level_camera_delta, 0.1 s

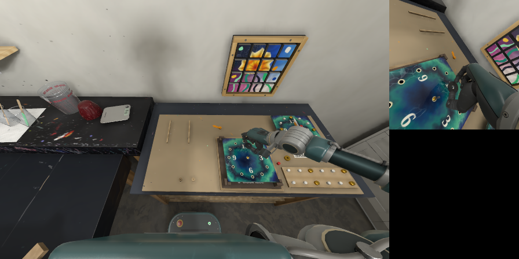R 256 550 301, 0 100 1, -49 -1 87, 15, tips 17 25 107, 17 66 108, 6 45 65, -10 42 57, -22 41 52. Base. Head 0 54. Camera 1441, 0 81 59, 100 0 0

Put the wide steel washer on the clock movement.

R498496467499500500485t500503498i501494498m500500500r500499501l500500500 B500500500 E500500
